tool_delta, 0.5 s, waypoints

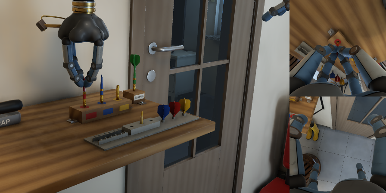R 445 114 1138, -51 77 38, 85 40 33, 195, tips 0 -110 179, 109 0 179, 0 109 179, -109 0 179. L -155 253 1008, 0 100 0, -75 0 66, 1, tips 0 9 179, 11 0 179, 0 -11 179, -9 0 179. Base. Camera 363, 1 28 96, 100 -4 0

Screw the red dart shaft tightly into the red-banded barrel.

R500500500t500500500m500500500 L500499500500500478512t500508499i508500499m500493499r492500499 B500500500
